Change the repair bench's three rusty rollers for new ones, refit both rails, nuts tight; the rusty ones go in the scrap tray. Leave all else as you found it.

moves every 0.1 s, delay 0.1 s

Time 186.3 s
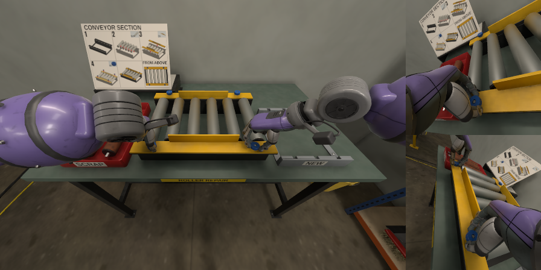C547 R542584317500600500421500561019t515529624i524563625m506564625r490541557e619523258 L460584317500600500538500408020t518472623i524438625m506438624r490459556e397544275 E500547

R501500500500528500500 L499500498500528500500
R501500499501527500500 L499500498500528500500
R500500499501527499500e496498508 L499500499500528500500t496479493m500510496
R500500500500527499500 L499500499500528500500
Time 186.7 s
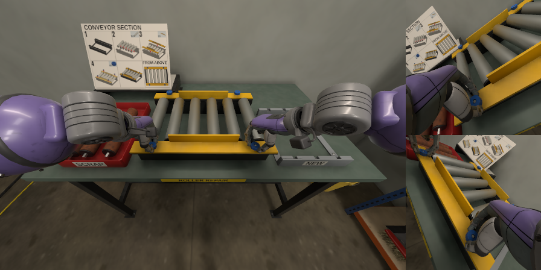C547 R542584317499600500451499587019t515529624i524563625m506564625r490542556e619524257 L460584317500600500500500400019t519472623i524437625m505438624r490457555e390541266 E500547

R501499500500527500500 L499500499500528499500
R501499500500527500500 L500500499500528499500
R501500500500528500500e488496521 L500500499500529500500
R500499499500527499500 L500500499501528500500t495480493i498514495
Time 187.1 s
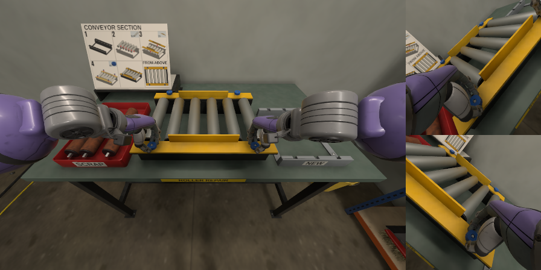C547 R542584317499600500483500599019t515529624i524563625m506564625r490542556e616523263 L460584317500600500466500406019t518471623i524437625m505439624r490457555e384539258 E500547

R500499499500527499500 L500500498501528499500
R501499500500527500500 L500500498500528499500
R501499499500527500500e480496523 L500500498500528500500
R501499499500527499500 L501500498501529500500t493481493m501508496
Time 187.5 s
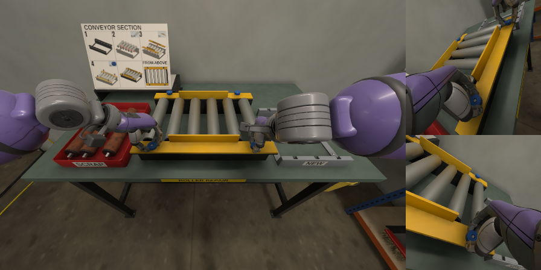C547 R541584317499600500527500596019t515529624i524563625m506564625r490542556e609522273 L459584317500600500430500429019t519471623i524436625m505439624r490457555e383538255 E500547

R501499499500527499500 L501500498501529500500
R502499499499527500500e478498519 L500500498500529500500
R502499498499527500500t507524491m499485493r500501499 L501500496500528500500i497517494m500506497
R501499498500527499500e478492516 L502500495500525500500t502485495i497518494e506500511
